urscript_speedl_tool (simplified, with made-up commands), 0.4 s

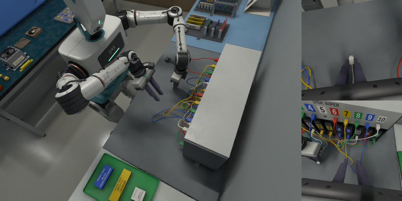R -56 772 494, 42 88 -22, -47 0 -89, 30. L 43 928 659, -13 99 6, 46 0 89, 16. Base. Camera 968, -11 85 52, 99 13 0

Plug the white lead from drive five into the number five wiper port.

right: speedl(in_tool([0.000, 0.000, 0.000, 0.00, 0.00, 0.00]), a=5)
right: rq_move(195)
left: speedl(in_tool([0.001, 0.001, -0.105, 0.09, 0.06, -0.65]), a=5)
left: rq_move(255)
set_base([0.000, 0.000, 0.000])
